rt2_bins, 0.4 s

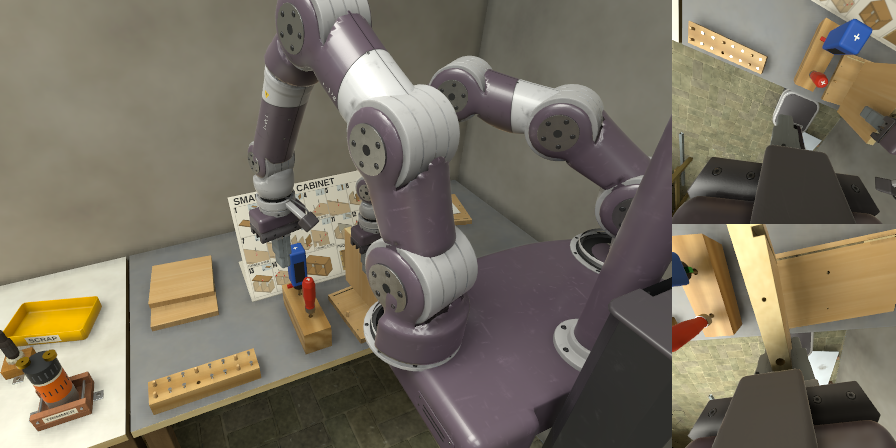R 427 56 996, -1 -1 -100, 11 -99 1, 22. L 386 281 1127, 0 0 -100, 21 -98 0, 0. Base. Camera -252 426 1659, 76 -31 -57, -39 -92 -2

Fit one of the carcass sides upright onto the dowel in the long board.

0 129 139 114 129 128 126 223 128 128 128 128 128 128 255 128 128 128
